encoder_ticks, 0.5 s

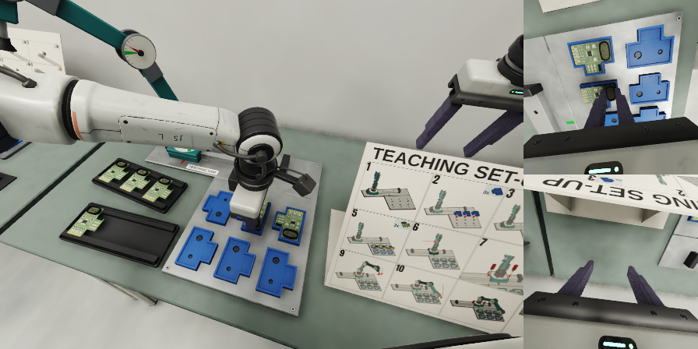R joints 117 77 -104 108 90 -93 54, 443 -423 200, 18 -8 -98, 40 92 0, 78. L joints 97 5 -108 95 -89 75 -25, 411 -23 47, 7 5 -100, -92 40 -5, 20. Torso joints 388. Base. Head -7 49. Camera 147 -10 504, 65 -8 -75, -13 -99 0
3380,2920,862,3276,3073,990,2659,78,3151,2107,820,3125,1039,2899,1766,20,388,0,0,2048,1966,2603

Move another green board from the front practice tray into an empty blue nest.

3380,2920,862,3276,3073,990,2659,78,3146,2103,816,3126,1033,2895,1767,0,388,0,0,2048,1964,2602
